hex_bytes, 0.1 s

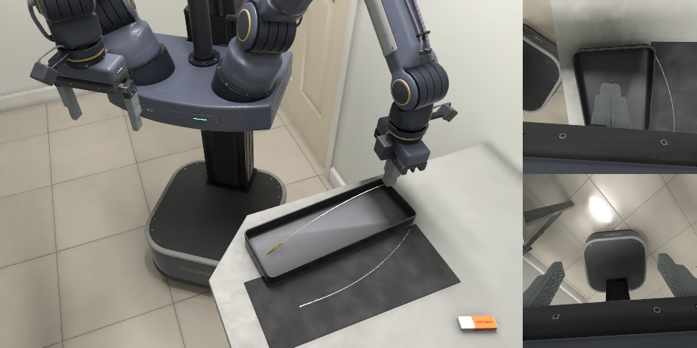R -280 490 605, 0 100 0, -97 0 26, 110. L 254 637 589, 0 100 1, 28 1 -96, 0. Camera 731, 0 73 69, 100 0 0

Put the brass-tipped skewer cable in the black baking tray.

80080080080080080000081C7FE8E7800800800FF6
